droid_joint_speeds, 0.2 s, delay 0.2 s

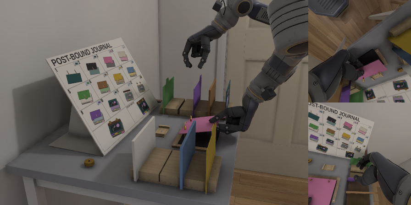R joints 38 62 -65 85 39 -72 59, 629 -161 191, 9 33 -94, 96 -29 -1, 26, tips 15 26 124, 23 68 125, 6 67 125, -10 40 66, -21 39 59. L joints 6 77 -118 85 39 -63 -73, 534 1 50, 95 1 -32, 32 5 95, 0, tips 15 -36 124, 23 -49 125, 6 -52 125, -10 -43 56, -22 -42 51. Torso joints 604. Base. Camera 445 814 414, 30 -89 -34, -95 -31 -3

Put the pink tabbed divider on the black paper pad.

[0.00, 0.00, 0.00, 0.00, 0.00, 0.00, 0.00, 0.73, 0.000, 0.000, 0.000, 0.000, 0.000, 0.000, 0.000, 0.000, 0.000, 0.000, 0.000, 0.000, 0.000, 0.000, 0.000, -0.03, 0.03, 0.18, -0.30, 0.75, 0.00, -0.71, 0.82, -0.001, 0.019, 0.000, -0.001, -0.050, -0.004, 0.000, -0.020, -0.001, 0.002, -0.003, 0.021, 0.003, 0.010, 0.026, 0.000, 0.000, 0.000, 0.00]
